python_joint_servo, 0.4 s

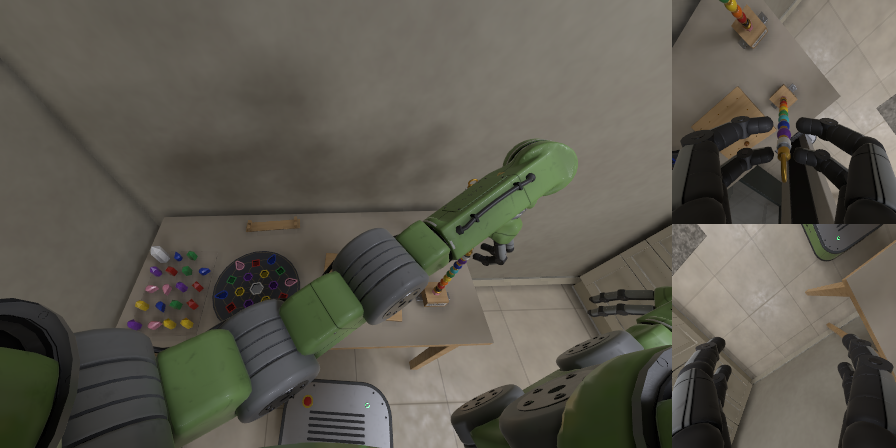R joints 63 4 80 23 128 138 5, 300 -634 219, 0 0 -100, 51 86 0, 126, tips 18 -74 147, 18 74 147, -18 74 147, -18 -74 147. L joints -54 51 39 14 48 -131 151, 436 -294 277, 0 0 -100, -65 -76 0, 22, tips 18 19 131, 18 -19 131, -18 -18 130, -18 18 131. Torso joints 776. Base. Camera 106 0 813, 58 4 -81, 6 -100 0
right.servo_j([1.104, 0.075, 1.400, 0.407, 2.230, 2.400, 0.095])
right.gripper.move(0.126)
right.move_thumb(0.018, -0.074, 0.147)
right.move_index(0.018, 0.074, 0.147)
right.move_middle(-0.018, 0.074, 0.147)
right.move_ring(-0.018, -0.074, 0.147)
left.servo_j([-0.942, 0.882, 0.687, 0.247, 0.831, -2.282, 2.632])
left.gripper.move(0.022)
left.move_thumb(0.018, 0.019, 0.131)
left.move_index(0.018, -0.019, 0.131)
left.move_middle(-0.018, -0.018, 0.130)
left.move_ring(-0.018, 0.018, 0.131)
torso.move(0.776)
base.move(0.000, 0.000, 0.000)

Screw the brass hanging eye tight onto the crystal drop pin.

left.servo_j([-0.942, 0.894, 0.673, 0.246, 0.828, -2.277, 2.628])
left.gripper.move(0.009)
left.move_thumb(0.018, 0.012, 0.131)
left.move_index(0.018, -0.012, 0.131)
left.move_middle(-0.018, -0.011, 0.131)
left.move_ring(-0.018, 0.011, 0.131)
